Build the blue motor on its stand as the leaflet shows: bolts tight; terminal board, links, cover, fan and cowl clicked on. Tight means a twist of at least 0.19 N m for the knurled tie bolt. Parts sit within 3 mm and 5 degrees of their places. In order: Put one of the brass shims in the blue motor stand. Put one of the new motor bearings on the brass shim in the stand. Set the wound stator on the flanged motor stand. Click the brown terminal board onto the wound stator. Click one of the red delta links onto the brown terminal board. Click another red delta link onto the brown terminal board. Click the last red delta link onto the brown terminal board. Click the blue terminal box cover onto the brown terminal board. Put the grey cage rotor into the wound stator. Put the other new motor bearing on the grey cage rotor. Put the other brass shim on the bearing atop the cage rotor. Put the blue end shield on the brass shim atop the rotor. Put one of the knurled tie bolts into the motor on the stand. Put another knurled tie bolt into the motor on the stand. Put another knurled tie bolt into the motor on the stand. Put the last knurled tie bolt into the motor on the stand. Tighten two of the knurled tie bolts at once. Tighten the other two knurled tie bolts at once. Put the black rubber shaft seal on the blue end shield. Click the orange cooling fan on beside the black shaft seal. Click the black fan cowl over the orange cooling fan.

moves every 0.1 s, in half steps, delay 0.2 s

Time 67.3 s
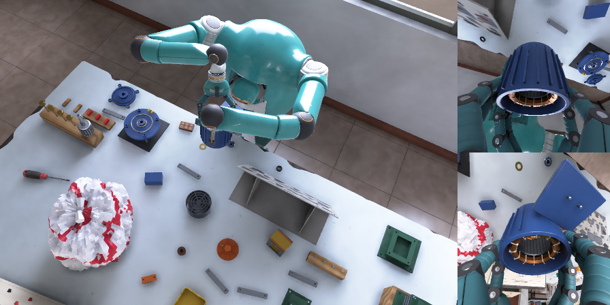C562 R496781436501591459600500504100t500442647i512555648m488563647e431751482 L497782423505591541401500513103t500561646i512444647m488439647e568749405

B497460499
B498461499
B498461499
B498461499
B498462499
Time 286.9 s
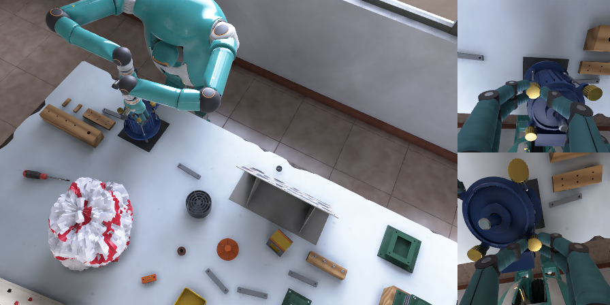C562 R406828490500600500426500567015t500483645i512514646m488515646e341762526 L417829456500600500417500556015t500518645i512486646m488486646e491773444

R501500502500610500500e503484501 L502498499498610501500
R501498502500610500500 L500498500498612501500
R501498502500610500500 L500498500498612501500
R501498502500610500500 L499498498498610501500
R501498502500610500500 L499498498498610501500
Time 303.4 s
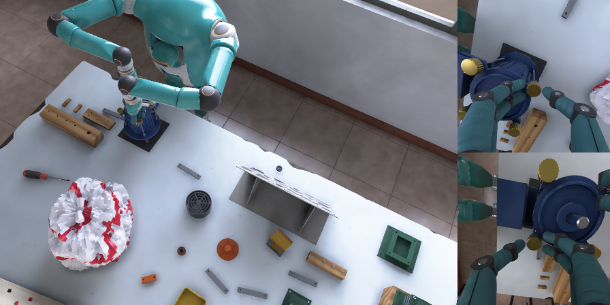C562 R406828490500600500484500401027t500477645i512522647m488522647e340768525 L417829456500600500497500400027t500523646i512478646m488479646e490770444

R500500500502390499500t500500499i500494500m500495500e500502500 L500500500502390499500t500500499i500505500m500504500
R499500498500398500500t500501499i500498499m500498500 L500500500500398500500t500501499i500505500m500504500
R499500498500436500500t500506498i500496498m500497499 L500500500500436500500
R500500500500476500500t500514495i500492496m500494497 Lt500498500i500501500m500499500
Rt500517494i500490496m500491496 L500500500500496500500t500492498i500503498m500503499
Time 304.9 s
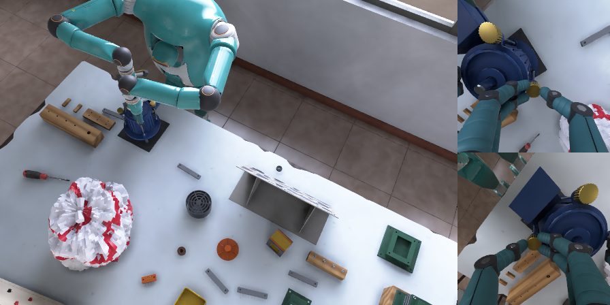C562 R405828490500600500521500402015t500482645i512514646m488515646e340769525 L417829456500600500533500406015t500518645i512486646m488486645e491770444

R501498497497610499500e500488500 L498498501498612501500
R500498500498610501500 L498500501498610501500e499498498
R500498500500610500500 L501500502500610500500
R499498498500610500500 L501498502500610500500
R499498498498612501500e503486501 L501500502500610500500
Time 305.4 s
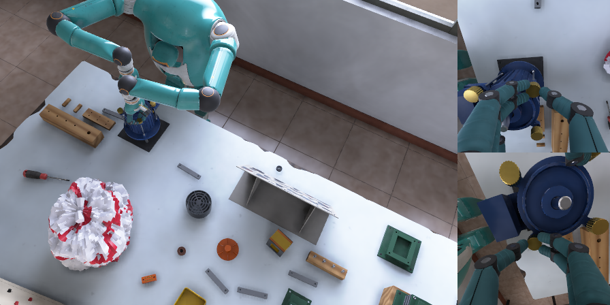C562 R406828490500600500425500433015t500483645i512514646m488515646e340767525 L417829456501600499435500424015t500517645i512486646m488485646e490772444

R500498500498612501500 L501500502498612501500
R498498501500610500500 L501498502498612501500
R498498501500610500500 L501498502500610500500
R498498501501610502500e504484500 L500500500500610500500
R499498503501610502500 L502500499498610501500
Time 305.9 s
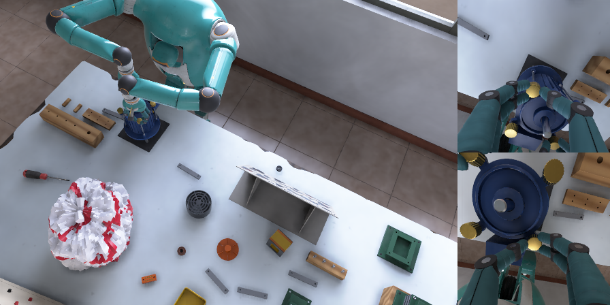C562 R406828490500600500405500531015t500483645i512514646m488515646e340764526 L417829456501600499402501519015t500518645i512486646m488486646e490773444

R499498503498610501500 L502498499498610501500
R499498503498610501500 L502498499497610499500
R501498502500610500500e504484500 L502498499497610499500
R501498502500612500500 L502498499500610500500
R501498502500610500500 L502498499500610500500
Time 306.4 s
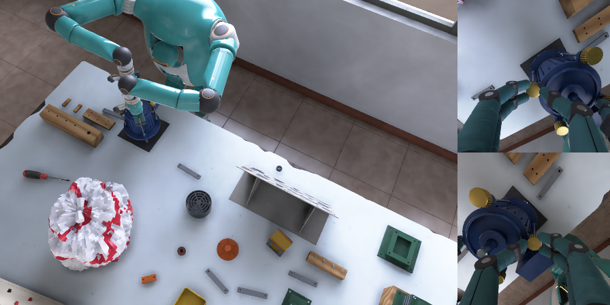C562 R406828490500600499479501598015t500483645i512514646m488515646e341762526 L417829456500600499466501594015t500518645i512486646m488486646e490774444

R501498502500610500500 L501498497498610501500
R501498502500610500500e505482502 L501498497498610501500
R501498502500610500500 L501498497498610501500
R501498502500610500500t500512495i500492497m500491496 L499498498498610501500t500489496i500508497m500508497
R503498501500610500500t500504499i500497499m500497499 L499498498498610501500t500496499i500503499m500503499
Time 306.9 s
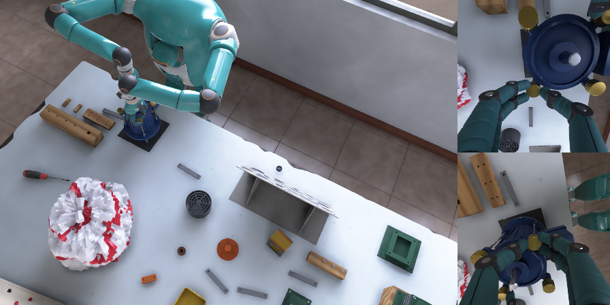C562 R405828490500600500574500567015t500483645i512514646m488515646e342758526 L417829456500600499565500576015t500518645i512486646m488486646e490775444

R503498501500602500500t500499500i500501500m500501500 L499498498500602500500t500501500i500499500m500499500
R503498501500564500500t500498500i500502500m500502500 L499498498500564500500t500502500i500498500m500498500
R500498500500516500500t500498499i500504500m500504500 L499500498500516500500t500503500i500497500m500496500
R500500500500458500500t500498499i500504500m500504500e502498499 L500500500500458500500i500496500m500496500e502492499
R500500500500412500500 L500500500500412500500t500502499
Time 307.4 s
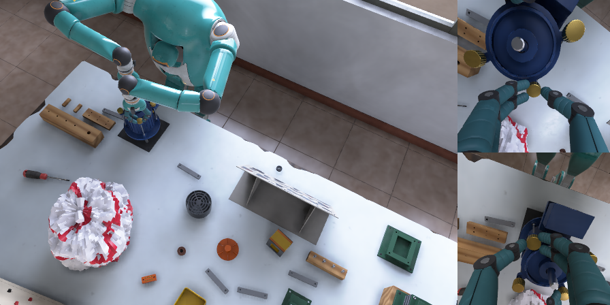C562 R406828490500600500599500484019t500480646i512515646m488516646e342755526 L417829456500600500600500497018t500520646i512485646m488485646e490776444

R500500500500392500500 L500500500500392500500t500501499i500496500m500497500
R500500500500390500500i500503500m500502500 L500500500502390499500i500497500
R500500500502390499500 L500500500502390499500t500500501i500497500m500498500
R500500500500390500500 L500500500500390500500m500498501
R500500500500390500500t500499501e499508498 L500500500500390500500t500500501
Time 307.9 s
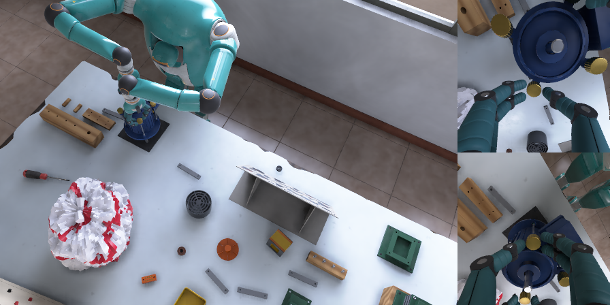C562 R406828490500600500583500555025t500478645i512519646m488520646e342757526 L417829456500600499576500565025t500523645i512480646m488480646e490775444

R500500500500390500500 L500498500500390500500
R500500500500390500500 L500500500500390500500
R500500500500390500500 L500500500500390500500
R500500500500390500500 L500500500501390502500
R500500500500390500500e502506499 L500498500503390501500e501490502
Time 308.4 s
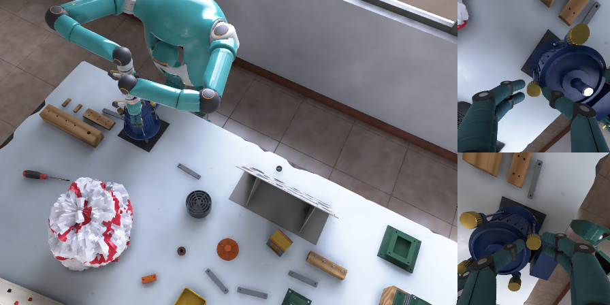C562 R406828490500600500494500600027t500477646i512521646m488521646e341761526 L417829456501600499481501598027t500523646i512478646m488478647e490774444

R502500499502390499500 L500500500502390499500
R500500500502390499500 L500498500500390500500
R498502501500390500500 L501502502502390499500
R500498500500390500500 L500500500502390499500
R500498500500390500500e499504498 L500500500500390500500
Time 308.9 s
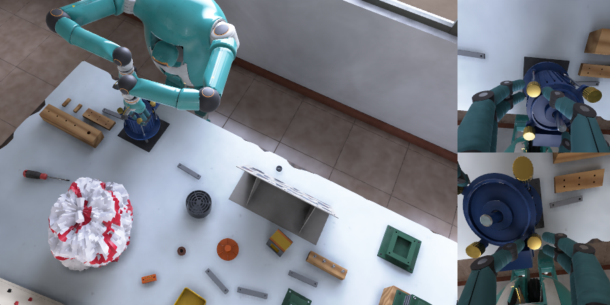C562 R406828490500600500411500546028t500477646i512521646m488521646e340764526 L417829456501600499406501534027t500523646i512478646m488478647e490772444

R500500500500390500500 L500500500500390500500
R500500500500390500500 L500500500502390499500
R500500500502390499500 L499498498502390499500
R500500500502390499500 L500500500500390500500
R500500500500390500500e500504500 L500500500500390500500
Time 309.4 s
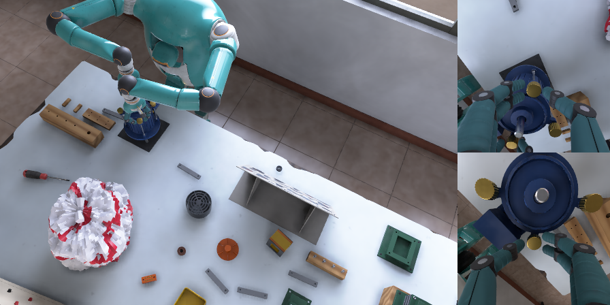C562 R406828490500600499416499446028t500477646i512521646m488521646e340766525 L417829456501600500423501436027t500523646i512478646m488478647e490772444

R500500500500390500500 L500500500500390500500
R500500500500390500500 L500500500502388499500e501488502
R500500500502390499500 L500500500502390499500
R500500500502390499500 L499498498500390500500
R500502500502390499500 L502500499500390500500
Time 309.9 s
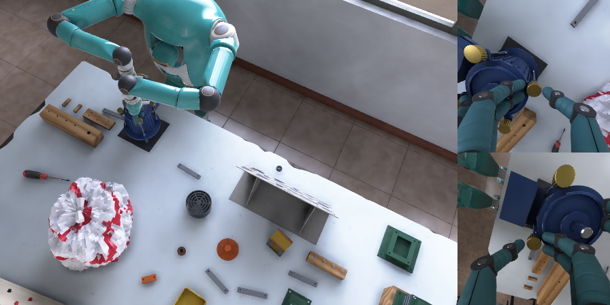C562 R406828490500600500504500400028t500477646i512521646m488521646e340769525 L417829456501600500517500402027t500523646i512478646m488478647e490770444

R502500499500396500500t500505500i500497501m500497501 L500500500501398502500t500495500i500503500m500504500
R502500499500436500500i500496501m500496501e502498499 L500502500503436501500i500504500m500505500
R500502500500478500500t500505500i500496500m500496500 L500502500502478499500t500494500m500505500
Rt500500499i500494500m500494500 L501502502500496500500t500500499i500504501m500505500
Rt500503499i500498499m500498499 Lt500501499i500504500m500505500
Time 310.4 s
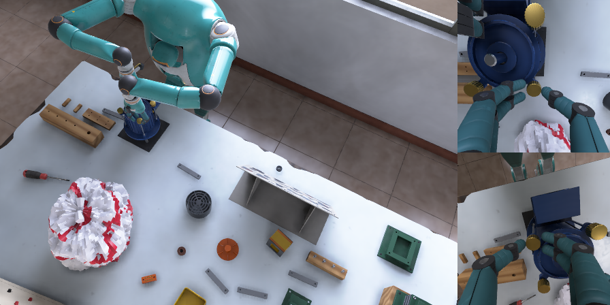C562 R406828490500600500581500441024t500479646i512520647m488520647e340771525 L417829456500600500588500452023t500520646i512480646m488480647e491769444

Rt500508497i500495498m500495498 L498500501i500505500
Rt500514495i500492496m500492496 Lt500494499i500502499m500502499
R500500500500506500500t500516494i500491496m500491496 L500500500500506500500t500487497i500505498m500505498
R502500499500538500500t500520491i500488495m500487495 L502500499500538500500t500481493i500508496m500509496
R502500499500572500500t500522490i500486495m500485494 L500500500498574501500t500479491i500512495m500513495
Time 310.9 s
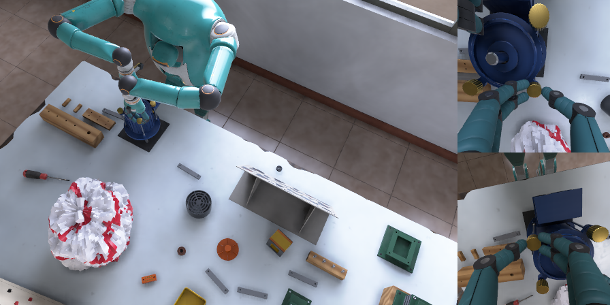C562 R405828490500600500582500442017t500481645i512515646m488515646e340771525 L417829456500600500589500454019t500521645i512485647m488485647e491769444

R502498499498588501500t500524488i500484494m500483493 L498500501498588501500t500478490i500514494m500516493
R502498499498592501500i500485494 L498498501498592501500t500476488i500516493m500518492
R502498499500592500500e502488499 L498498501500592500500
R502498499500592500500 L498498501498592501500t500476488
R502498499500592500500 L498498501498592501500m500518492
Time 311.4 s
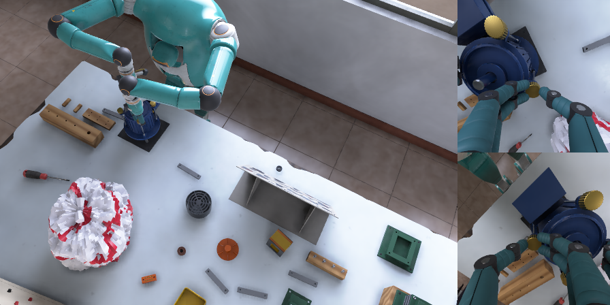C562 R405829490500600500533500406014t500482645i512513645m488514645e340770525 L417829456500600500545500411014t500517645i512486646m488485646e491770444

R502498499498592501500 L499498503498592501500
R500498500498592501500 L499498503498592501500
R500498500500590500500e503488501 L499498503498592501500
R500498500500590500500 L499498503498590501500
R500498500500592500500 L501498502500590500500
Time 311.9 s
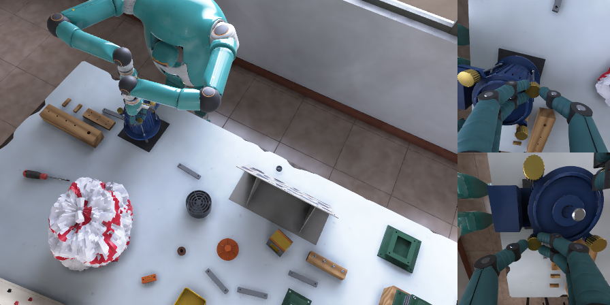C562 R406829490500600500449500414014t500483645i512513645m488514645e340768525 L417829456500600500462499408014t500517645i512486646m488486646e491772444

R500498500500590500500 L501498502500592500500
R500498500501590502500 L501498502498592501500
R500498500499592503500 L501498502498592501500
R500498500498590501500e501486502 L501498502498590501500e500494500
R500498500500590500500 L503498501498590501500
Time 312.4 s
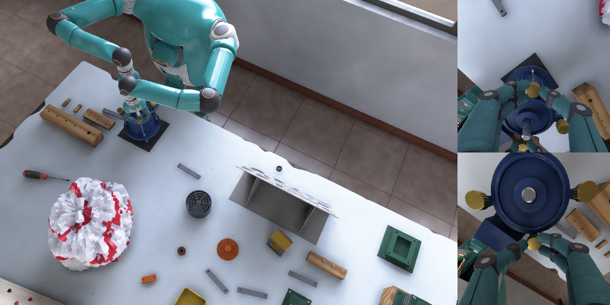C562 R406829490500600501402500482014t500483645i512514645m488514645e340766525 L417829456500600500405500469014t500517645i512486645m488486646e491773444

R500498500500592500500 L503498501498590501500
R500498500500590500500 L503498501498590501500
R500498500500590500500e501486502 L502498499498592501500
R501498502501592502500 L502498499498592501500
R501498502501592502500 L502498499498590501500
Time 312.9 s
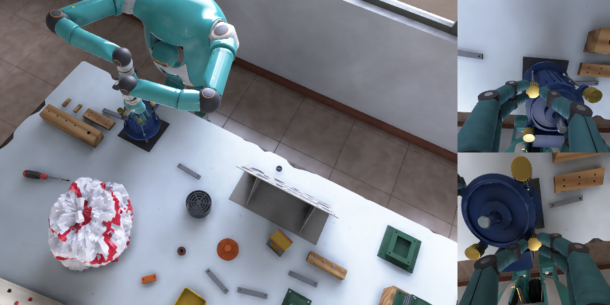C562 R406829490500600500422500562014t500483644i512514645m488514645e340764526 L416830456500600500414500552014t500517645i512486645m488486646e491773444

R501498502500590500500 L502498499498590501500
R499498503498590501500 L502498499498590501500
R501498502498590501500 L501498497498590501500
R501498502500590500500e504484503 L501496497498590501500
R501498502500592500500 L501496497498592501500
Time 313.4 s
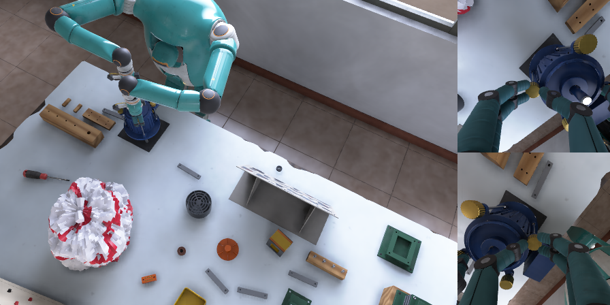C562 R406829490500600500496500600014t500483645i512514645m488514645e341761526 L417830457500600500483500599014t500517645i512486645m488486646e491774444

R501498502500588500500 L501498497498588501500
R503498501500566500500 L497498499498566501500
R504498500500544500500 L496498500498544501500
R500500500500494500500t500523489i500490495m500480492 L500500500500494500500i500519492m500514493
hold
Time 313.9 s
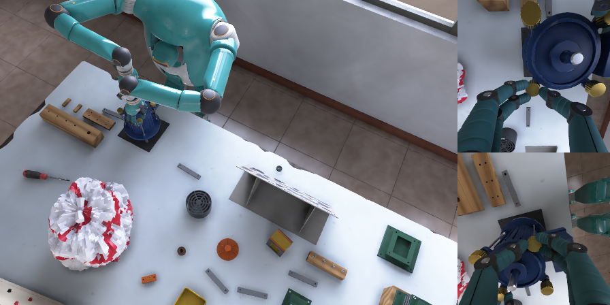C562 R405829490500600500567500574013t500483644i512510645m488516646e341758527 L418830456501600500556500583013t500517645i512484646m488489646e491775444

Li500520492m500511495
hold
hold
R502500499500538500500
R502500499498578501500
R503500496498592501500i500493497m500478491
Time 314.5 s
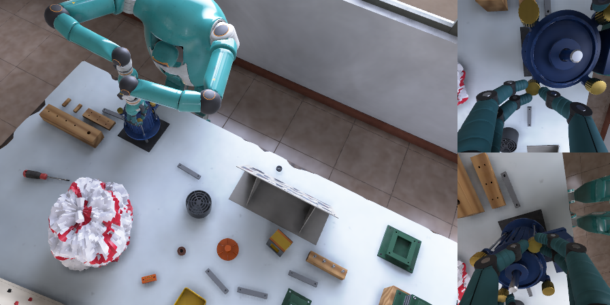C562 R405829491500600500565500576012t500484644i512509644m488517646e341759527 L418829456501600500555500584012t500516645i512483646m488490645e491775444

R503500496498588501500t500521490i500495498m500476490e506484499
R503500494498568501500i500498499m500474489
R503498492498546501500t500521490i500499500m500472488
R502498490497534499500
R500498491497532499500
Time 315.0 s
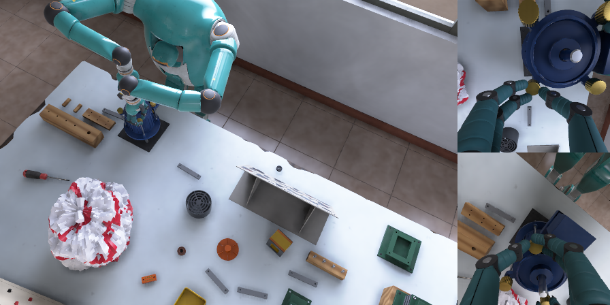C562 R405829491499600501599501514008t500486644i512503642m488519647e341756527 L418829456501600500555500584012t500516645i512483646m488490645e491775444

R499500498500488500500i500502502m500471487 L499500498500500500500
hold
Rm500470486
hold
Li500521491m500510495
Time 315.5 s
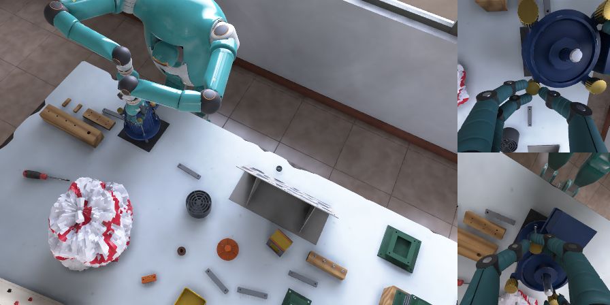C562 R405829492500600501600500506008t500486644i512503643m488520647e341756527 L418829456501600500555500583012t500516645i512483646m488490645e491775444

Rt500511495i500501500m500484494 Lt500488495i500511496m500505498
Rt500501500i500500501m500499500 Lt500499500i500501500m500501500
Rt500499500i500502500m500501500 Lt500501500i500499500m500499500
Rt500497500i500503501m500503500 Lt500502500i500497500m500497500
Rt500497499i500505500m500503499 L500502500t500503500i500496500m500496500
R501502497500500500500t500494500i500513502m500504499 Lt500503500m500496500
Rt500494501i500519504m500502500 Lt500503499m500496500
Ri500522505m500499500 Lt500501500i500500499m500497500
Ri500519504 Li500501500
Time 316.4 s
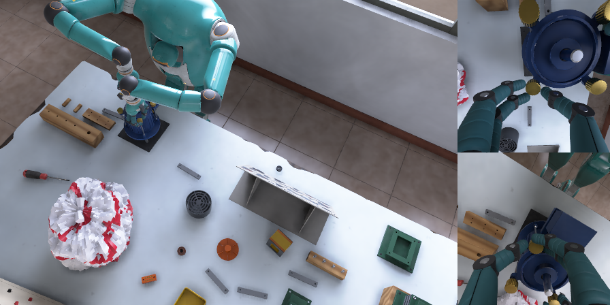C562 R405829492499600501600500506016t500482644i512506642m488524647e341756527 L418829456501600500555500584021t500520645i512479647m488487645e491775444

Ri500505502 Lm500495501
R498500501500480500500i500498500m500498500 L500500500500494500500t500501500i500500501m500495501
R500500500500444500500 L500500500500484500500m500495501
R500500500502418499500i500496499 L500502500500482500500i500499500
R500500500502410499500 L500508500
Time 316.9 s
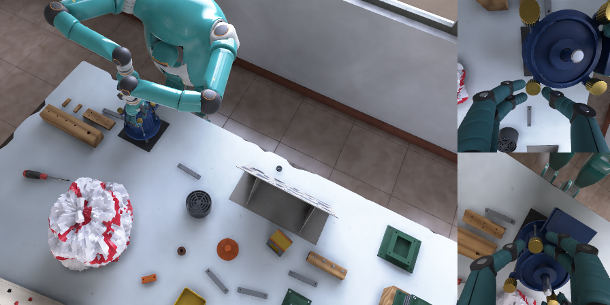C562 R405829491499600501599500512030t500477645i512526647m488523647e341756527 L418830456501600500553500585024t500521645i512479647m488481646e491775444

R500500500500410500500e497508499 L500510500
R500500500500410500500 L500506500
R500502500500430500500
R500504500500468500500
R501504502
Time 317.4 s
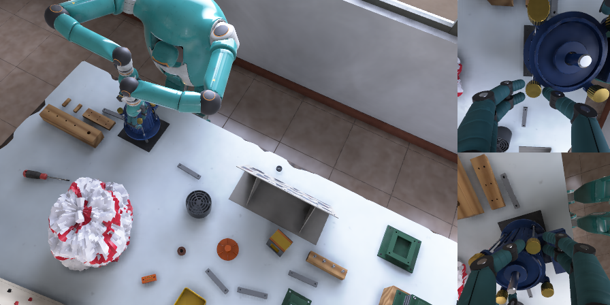C562 R405829491499600501559500581028t500477645i512522646m488522647e341759526 L418831456501600500546500589027t500522645i512478647m488479646e491776444

hold
R500502500
hold
hold
Rt500504500i500496500m500494499 Lt500496500i500505500m500504500
hold
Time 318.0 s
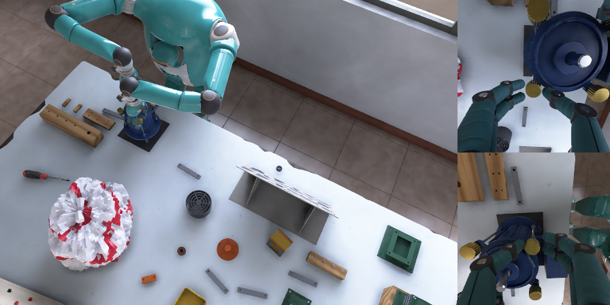C562 R405830491499600500547500588028t500477645i512522646m488522647e341760526 L418831456501600500546500589027t500522645i512478647m488479646e491776444

Rt500501500i500496500 Li500505500
Rt500498500i500496500m500495500 Lt500496500i500505500m500504500
Ri500496500m500496500 Lt500501501i500501500m500504501
Ri500496500m500501500 Lt500501500m500504500
Ri500496500 Li500500499m500505500
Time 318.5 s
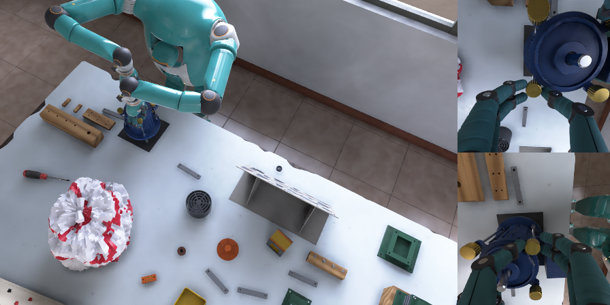C562 R405830491499600500547500588022t500477645i512517646m488516647e341760526 L418831456501600500546500589019t500519645i512482647m488483646e491776444

Ri500495500 Lm500505500
Lm500505500
Ri500495500 Lm500505500
Ri500495500 Lm500506500
Ri500495500 Lm500506499
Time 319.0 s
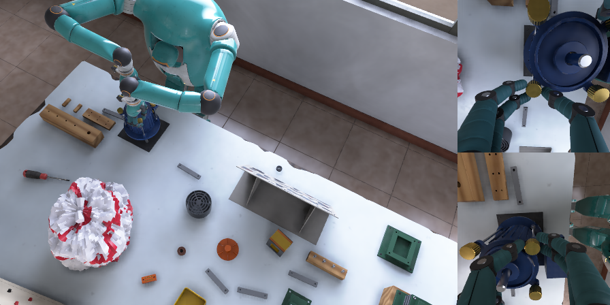C562 R405830491499600500547500588021t500477645i512511646m488517646e341760526 L418831456501600500546500589018t500520645i512481647m488489647e491776444

Ri500495500 Lt500494499i500504499m500505498
Rt500507498i500495498m500495499 Lt500483493i500513495m500513493
Rt500522491i500485492m500483494 Lt500473487i500521491m500521488
Rt500534482i500476485m500473488 Lt500474486i500521491m500521488
Rt500529485i500480488m500478489 Lt500472485i500524490m500522488
